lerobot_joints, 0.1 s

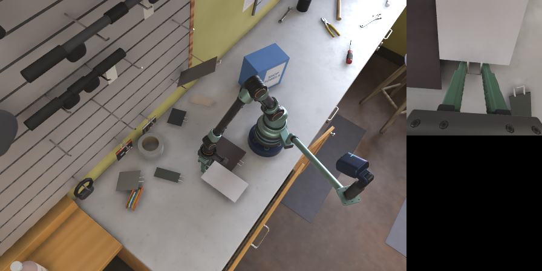R joints -13 26 126 28 66, 329 79 28, 1 0 -100, 79 61 1, 25. Camera 598 712 1448, -18 -48 -86, -96 26 6
{"j1.pos": -13.5, "j2.pos": 25.9, "j3.pos": 126.1, "j4.pos": 27.5, "j5.pos": 65.7, "grip.pos": 31}

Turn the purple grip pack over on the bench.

{"j1.pos": -13.6, "j2.pos": 25.8, "j3.pos": 125.8, "j4.pos": 28.0, "j5.pos": 65.3, "grip.pos": 0}
